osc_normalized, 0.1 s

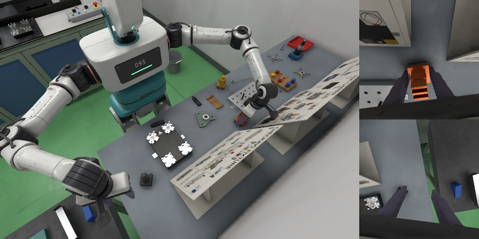R 510 -319 1000, 0 0 -100, -33 -94 0, 66. L 490 351 841, -17 -3 -98, 16 -99 0, 51. Base. Camera 720 -208 1630, -46 31 -83, 59 80 -2

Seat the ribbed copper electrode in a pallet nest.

[0.000, 0.000, 0.000, 0.000, 0.000, 0.000, -0.02, -0.003, -0.022, 0.071, -0.004, -0.003, 0.021, 0.38, 0.000, 0.000, 0.000]
